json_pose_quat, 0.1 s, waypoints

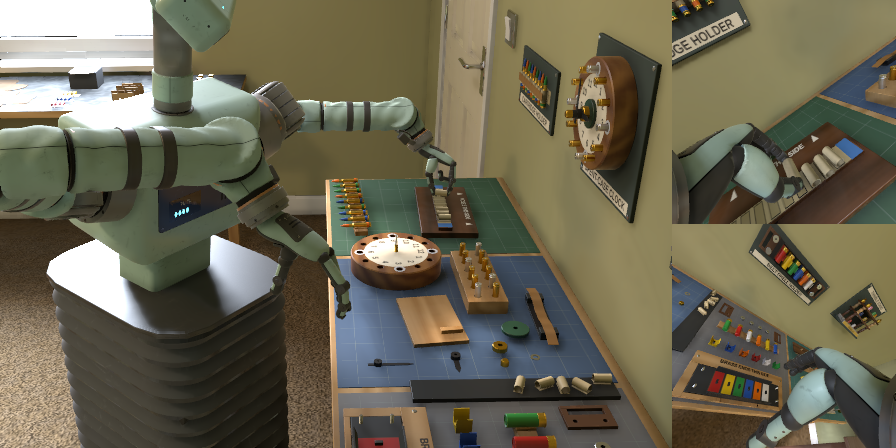R 468 -148 276, 1 0 -100, 99 17 1, 81, tips 13 -10 103, 18 89 104, 3 90 105. L 166 680 72, 18 -25 -95, -82 -58 0, 9, tips 13 -23 104, 13 -52 106, 6 -37 56. Base. Camera 1002 -752 753, -57 70 -42, 78 63 -1
{"right": {"position": [0.468, -0.148, 0.276], "rotation": [0.003, 0.643, 0.766, 0.002], "gripper": 0.081, "thumb": [0.013, -0.010, 0.103], "index": [0.018, 0.089, 0.104], "middle": [0.003, 0.090, 0.105]}, "left": {"position": [0.166, 0.680, 0.072], "rotation": [0.073, 0.877, -0.453, 0.139], "gripper": 0.009, "thumb": [0.013, -0.023, 0.104], "index": [0.013, -0.052, 0.106], "middle": [0.006, -0.037, 0.056]}, "base": [0.000, 0.000, 0.000]}

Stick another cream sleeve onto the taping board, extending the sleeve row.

{"left": {"position": [0.161, 0.684, 0.055], "rotation": [0.069, 0.886, -0.438, 0.137], "gripper": 0.000, "thumb": [0.015, -0.029, 0.103], "index": [0.014, -0.046, 0.104]}}
